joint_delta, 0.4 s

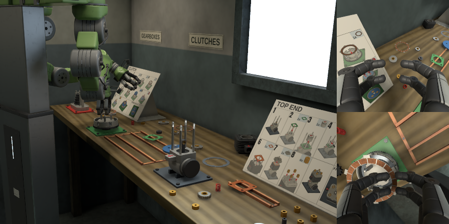R joints -45 -46 83 73 128 137 -49, 307 23 95, 3 2 -100, -74 -67 -3, 9, tips 18 -13 130, 18 12 131, -18 13 131, -18 -12 130. L joints 5 -25 75 60 76 -98 63, 569 61 200, 43 -68 -59, -84 -54 1, 28, tips 19 22 131, 18 -22 131, -18 -23 130, -18 22 131. Torso joints 726. Base. Camera -826 -1441 548, 72 66 -23, 68 -74 1

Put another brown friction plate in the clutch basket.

R495516409544557407572491t500506496i500491495m500490495r500511493 L500500500500500500500501t500500500i500500501m500500500r500500500 B500500500
